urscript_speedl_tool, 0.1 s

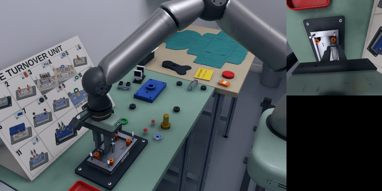R -114 561 582, 0 100 0, -88 0 48, 23. Base. Camera 1467, 1 54 84, 100 -1 0

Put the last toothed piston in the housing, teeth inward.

speedl(in_tool([-0.027, -0.008, -0.110, 0.00, 0.00, 0.00]), a=5)
rq_move(201)
set_base([0.000, 0.000, 0.00])
